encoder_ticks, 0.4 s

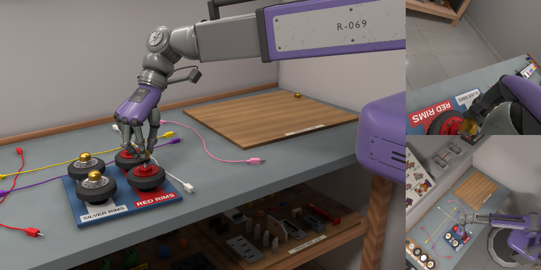R joints -26 81 114 38 -80 -92, 525 356 101, 0 0 -100, -36 93 0, 17, tips 14 30 121, 24 61 123, 6 63 122, -8 29 64, -17 31 56. Torso joints 714. Base. Camera -196 693 447, 77 -52 -37, -57 -82 -3
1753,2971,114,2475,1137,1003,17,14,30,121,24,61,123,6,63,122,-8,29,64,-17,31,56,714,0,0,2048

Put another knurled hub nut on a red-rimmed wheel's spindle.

1755,2970,114,2475,1137,1001,2,17,45,116,22,52,121,6,58,121,-8,29,63,-16,31,58,714,0,0,2048
